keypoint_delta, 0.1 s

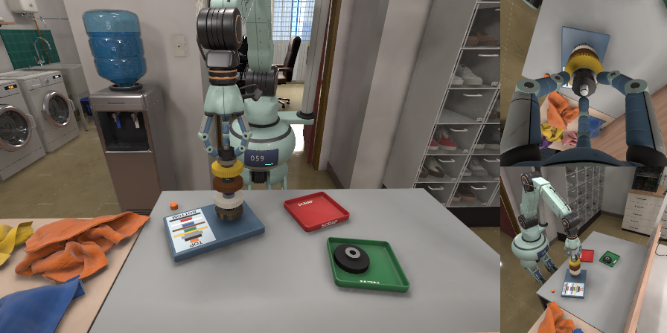R -57 246 566, 0 100 -1, 8 -1 -100, 47, tips 0 -32 146, 27 16 146, -27 16 146. Base. Camera 480, 0 46 89, 100 0 0

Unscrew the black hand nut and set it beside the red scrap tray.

R500500500533500499467500501t500500500i501500500m499500500 B500500500
